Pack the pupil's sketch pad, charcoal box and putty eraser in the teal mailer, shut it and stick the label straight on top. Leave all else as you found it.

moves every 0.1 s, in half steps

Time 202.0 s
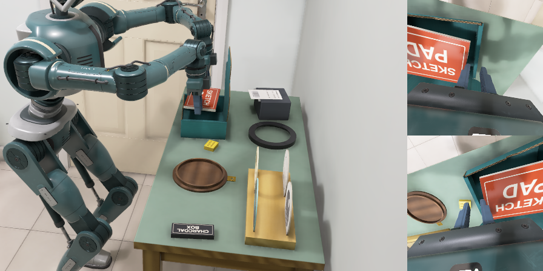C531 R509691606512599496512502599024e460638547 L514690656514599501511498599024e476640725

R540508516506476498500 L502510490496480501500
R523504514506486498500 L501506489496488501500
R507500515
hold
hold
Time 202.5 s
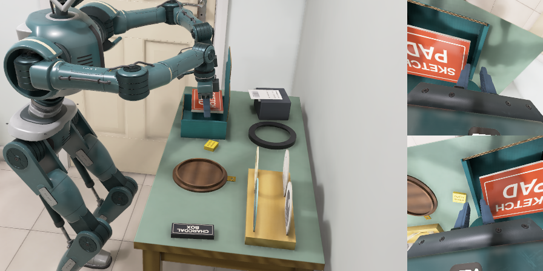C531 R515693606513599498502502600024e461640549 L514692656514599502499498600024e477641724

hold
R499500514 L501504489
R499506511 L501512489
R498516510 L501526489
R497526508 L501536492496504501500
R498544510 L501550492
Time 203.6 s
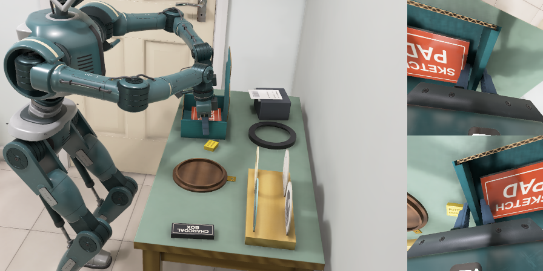C531 R515711606513599498501502600025e460649549 L514712656513599501501499600025e477649724

R499520508 L499520493
R500512506 L499512496
R498504501 L500506500
R497500497 L501500504
R499498496 L500498506
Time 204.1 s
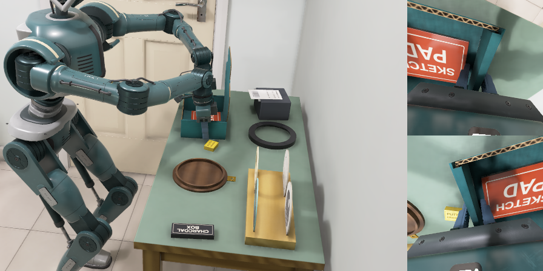C531 R515714605514599499500501600026e460650548 L514715657514599500501500600026e476651725

hold
R500500497 L501500502
hold
hold
hold
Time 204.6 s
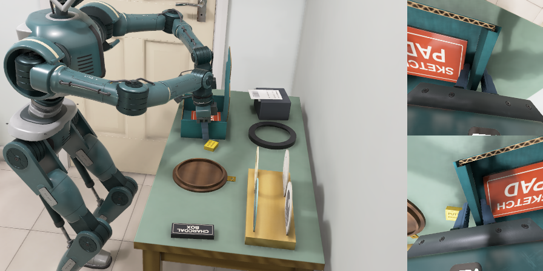C531 R515714605514599500500500600026e460650548 L514715657514599500501500600026e476651725

R500492500
R498480501
R500458503
R500440506
R500420506
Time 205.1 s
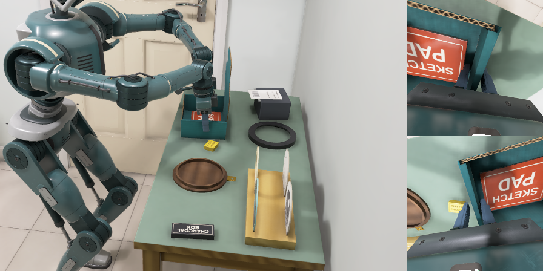C531 R515704605514599500501500600026e460647547 L514715657514599500501500600026e476651725

R501408504
R500408497500504500500
R502418490503508500500
R504444478504518502500
R505472466507528502536
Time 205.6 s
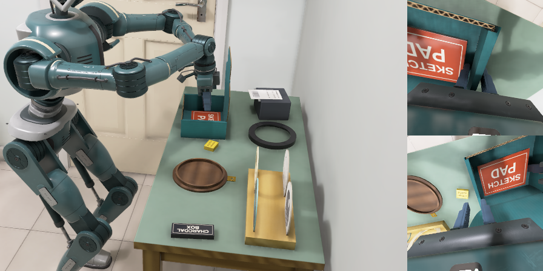C531 R515685603513599501510498599027e459636546 L514715657514599500501500600026e476651725

R506494458510534502500
R506502452511536501500 L500498500
R506506449510538502500 L500492500
R506508449510540502500 L499482498e500486503
R505508451511540501500 L500460497e501476502
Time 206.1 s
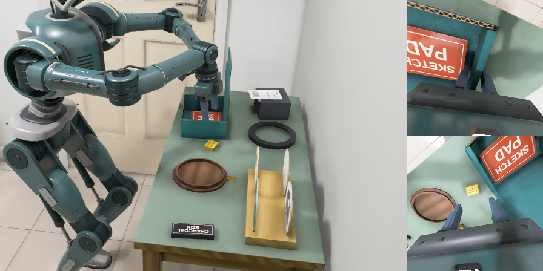C531 R517685590514599506543489590062e456638537 L514712657514599500501500600026e476650725

R504508449511538501500 L499440496
R504508449511538501500 L499418496
R504508449510538502500 L500408494
R502506448508538501500 L501406489500496500500
R502506448510538499500 L499416477500490500500
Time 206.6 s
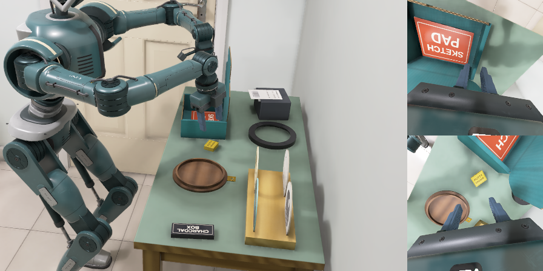C531 R518687577516598510571481568062e450640527 L515690655514599500499500600026e477642725

R501508446511540501500 L501440452502482499500
R501510446511540501500 L504466428503472497530e539476429
R501510446511538501500 L503488410503466497500e543478409
R499508448511538501500 L501498401503462497500
R498508446511538501500 L497506399505460496500
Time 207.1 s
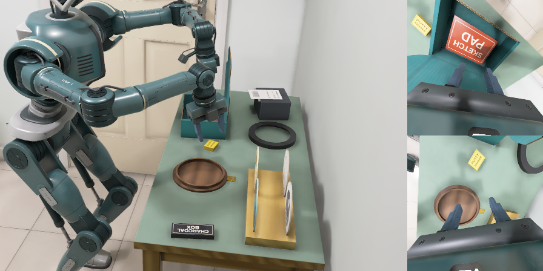C531 R517689563520597514590476537062e443643517 L515684634515599507472498596050e486636706

R498508446510538499500 L496510398503460495500
R497508444510538499500 L494512399502460496500
R498508446511538501500 L495512403502460496500
R498508446511538501500 L498516406500460494500e502498395
R497508444511538501500 L500520412502460493500
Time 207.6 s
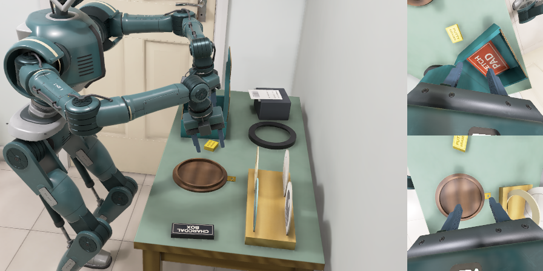C531 R517692549526595516597474502062e436645510 L514687609515598515439497579056e490636677

R495508446511540498500 L504524422500460494500
R495508446511540498500 L508532432502460496500
R495508446511538501500 L514542446502460496500
R495508443511538501500 L520548459500462494500
R495508443510538499500 L522552476499466496500
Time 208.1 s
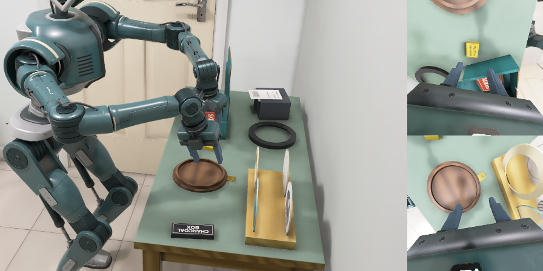C531 R515694534532593515590475465062e427647504 L517697594512597522415499552056e486641655

R495506446511538498500e467498481 L518548490500472497500
R494506447513538499500 L511532498500482497500
R494508444511538501500 L507516499502492499500
R494508444510538499500 L503506500500498500500
R494508444511538498500
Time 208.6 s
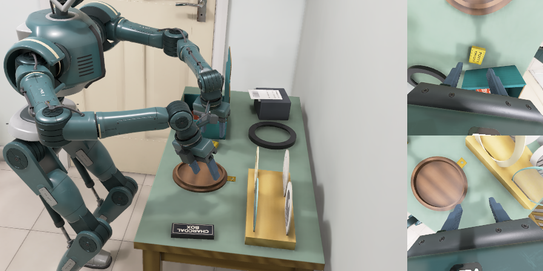C531 R514696520538592513572479434062e420648500 L519704593511597524409500542056e484646649

R493508443511538498500
R491508444511538498500
R491510444511538498500
R492510446513538499500
R492510446511538501500
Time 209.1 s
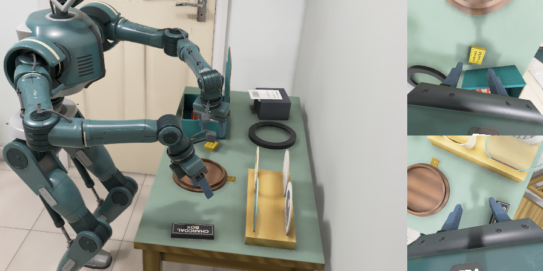C531 R512698505543590509545487412062e414649497 L519703593511597523409500542056e484646650

R494510444510540499500
R491512444511540498500
R491512444511538498500
R491512447511536498500
R492510451510534499500
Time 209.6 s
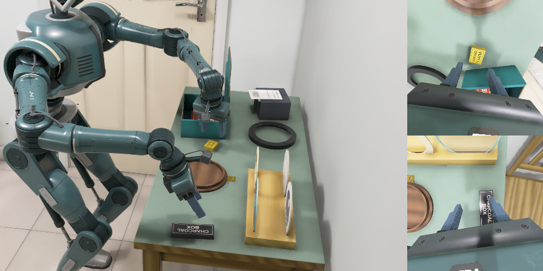C531 R509701491546589502512496401062e410650496 L519703593511597523409500542056e484646650

R494508463508528501500
R496506474506518500500
R498504486503510500500
hold
hold
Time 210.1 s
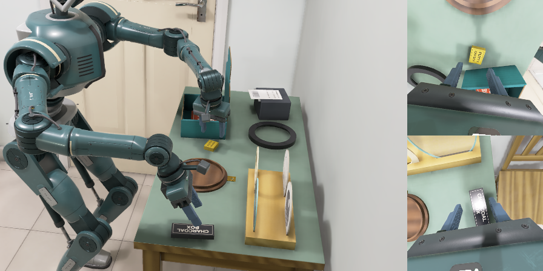C531 R509702486546589500500500400062e409651495 L519703593511597523409500542056e484646650

hold
R497514500 L500514497
R495530497 L499528493500500500497
R491546492 L499542493
R492552491499502498497 L500544494500500500497
R495546494 L500538497
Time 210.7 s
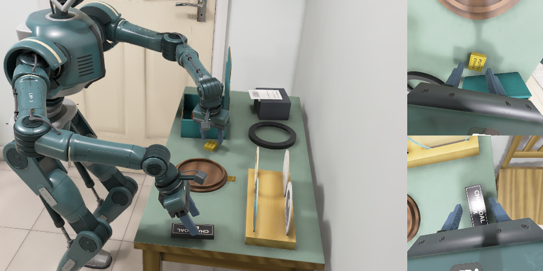C531 R507710485547588499500500400059e408653495 L519711592511597524409500542050e483650648

R497532497500502500497 L499524498499500498497
R500518500 L500512500
R498510501500500500497 L500506500500500500497
R500504500
R500500500500500500497 L500502500500500500497
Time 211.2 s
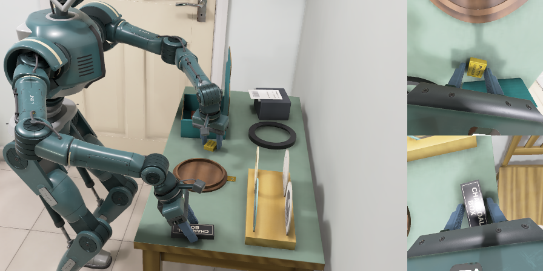C531 R507715485547588499499499400053e408655496 L519715592511597523409500543044e483652647

L500500500
R500500500500500500497 L500500500500500500497
hold
R500500500500500500497 L500500500500500500497
hold
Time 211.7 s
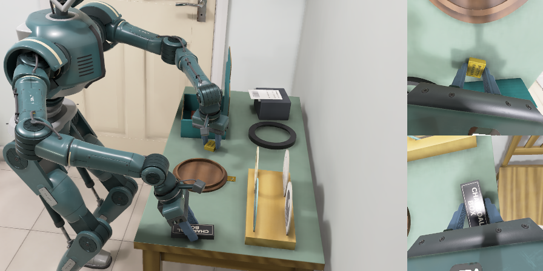C531 R507715485547588499499499400044e408655496 L519715592511597523409500543035e483652648

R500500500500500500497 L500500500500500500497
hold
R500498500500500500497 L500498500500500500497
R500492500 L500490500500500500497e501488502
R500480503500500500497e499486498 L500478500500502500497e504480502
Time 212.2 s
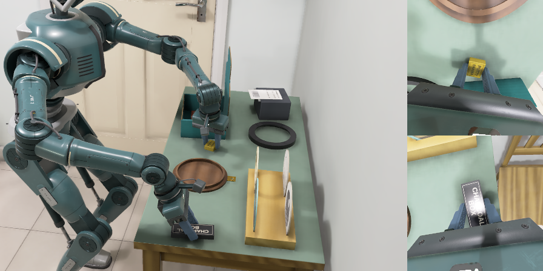C531 R507715485547588499499499400041e408655496 L519714592511597523409500543034e483651648

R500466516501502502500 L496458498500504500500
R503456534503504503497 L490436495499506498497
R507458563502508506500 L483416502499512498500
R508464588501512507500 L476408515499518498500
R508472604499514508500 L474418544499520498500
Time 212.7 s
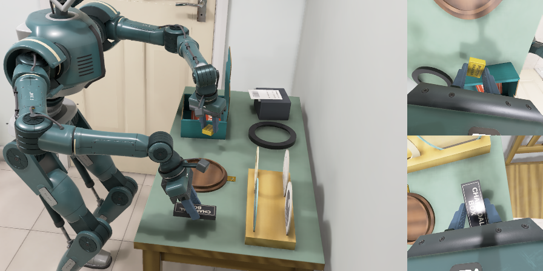C531 R508705497544590498493501400041e409651496 L516697592514597521414501550033e486642653

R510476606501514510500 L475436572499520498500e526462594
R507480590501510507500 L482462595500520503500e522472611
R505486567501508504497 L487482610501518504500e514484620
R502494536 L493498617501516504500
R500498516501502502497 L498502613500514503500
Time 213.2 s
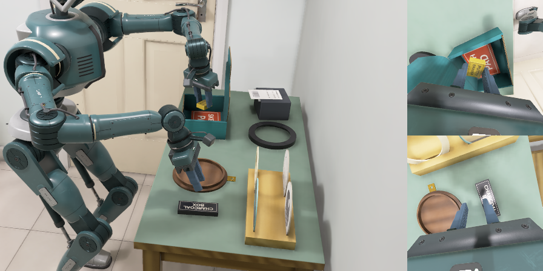C531 R510701517539592494485500401035e417649498 L511687616517597518423501564033e490636681

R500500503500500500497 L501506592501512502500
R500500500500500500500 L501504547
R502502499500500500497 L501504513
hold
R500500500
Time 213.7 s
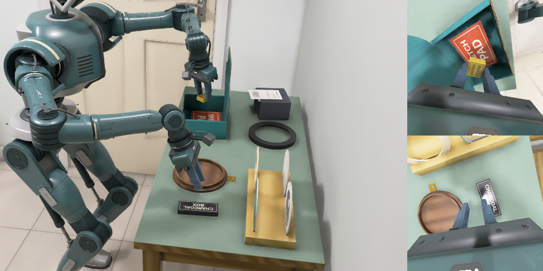C531 R510701517539592494484500401029e417649498 L511688628517597517427501568033e489637693

L500500500
R500500497500500500533
R502504487500496497500
R503506476499490493500
R504510465498484489500
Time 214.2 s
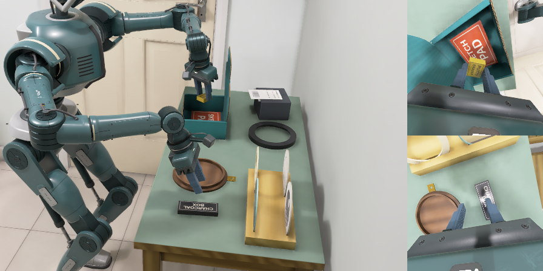C531 R510701515541591495488500401051e415650498 L511688628517597518427500568033e489637693

R504512459498482489500
R502510469499486490500
R501506483
R500500494
hold
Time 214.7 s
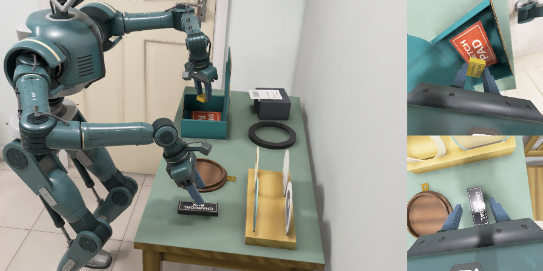C531 R510703508547588499497500400062e411651496 L511688628517597517427500568033e489637693

R500500500500500500500
hold
R500504500
R500516500
R500530500500500500497
R499542498
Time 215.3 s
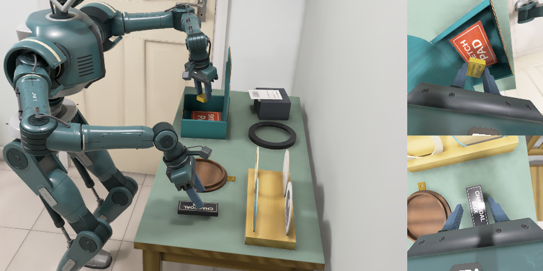C531 R510707508547588499497500400059e411652496 L511688628517597517427500568033e489637693

R499548498500500500497
R500540500
R500526500500500500497
R500514500
R500508500500500500497
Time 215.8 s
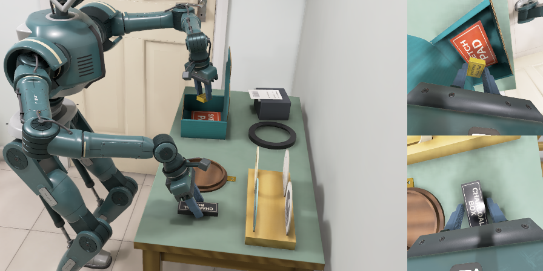C531 R510715508547588499497500400053e412655497 L511688628517597517427500568033e489637693

hold
R500500500500500500497
hold
R500500500500500500497
hold
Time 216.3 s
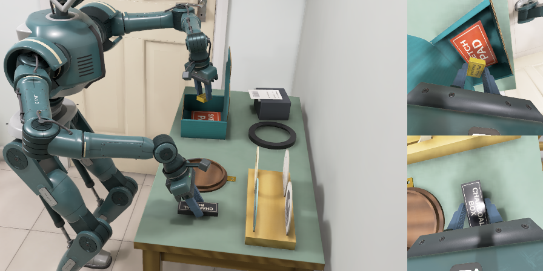C531 R510715508547588499497500400044e412655497 L511688628517597518427500568033e489637693

R500500500500500500497
hold
R500498500500500500497
R500490500
R500480503500502500497
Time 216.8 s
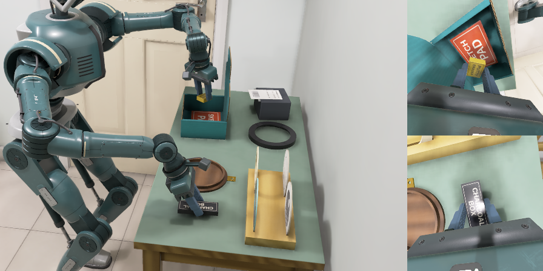C531 R510714508547588499497500400041e412655497 L511688628517597518427500568033e489637693

R499462514500504500500
R498448528500508503497
R498442549501514504500
R495448565501518507500
R496462559500516506500
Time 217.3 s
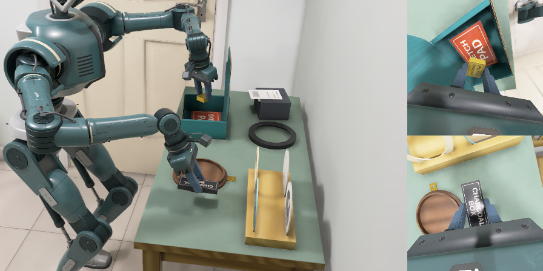C531 R510701519544590494486500401041e414651497 L511688628517597518427500568033e489637693

R496476541501512504500
R499490520e511488504
hold
R500500500500500500500
hold
hold
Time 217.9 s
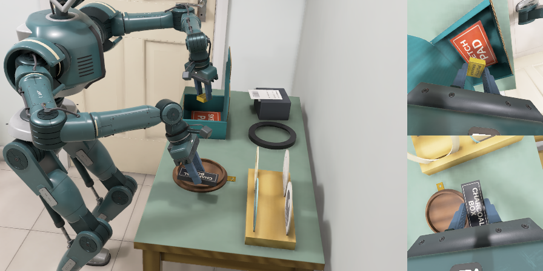C531 R509699523543590493482501402041e417649498 L511688628517597518427500568033e489637693

B498504505
R500500500 B494511515
B489519526
B485525534
B483530540
